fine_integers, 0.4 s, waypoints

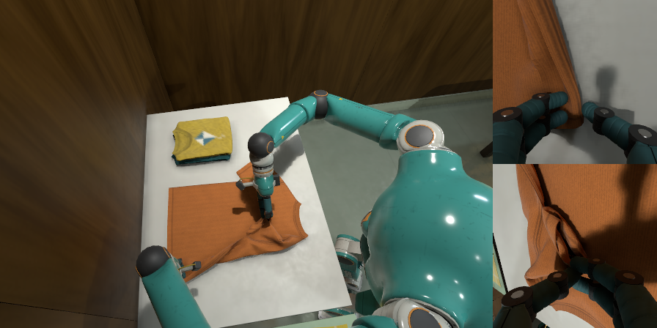R 436 18 819, -27 48 -84, 41 -73 -55, 0, tips 0 -3 142, 12 3 145, -12 3 144. L 608 288 798, -1 1 -100, -54 84 1, 14, tips 0 16 145, 12 -16 146, -12 -15 146. Base. Camera 362 339 1660, 20 -48 -85, -94 -35 -2
43594,1779,81929,-24891,-6538,2003,0,0,-259,14198,1151,320,14462,-1152,299,14438,60849,28824,79766,8791,-30097,-143,1443,0,1614,14462,1152,-1561,14588,-1152,-1516,14579,0,0,0

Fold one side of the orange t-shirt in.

43586,1804,81962,-24891,-6537,2003,0,0,1256,13299,1152,-1031,13711,-1152,-969,13795,61115,28408,79795,8795,-30095,-149,0,0,-500,13504,1152,77,13983,-1152,36,13976,-10,-7,3
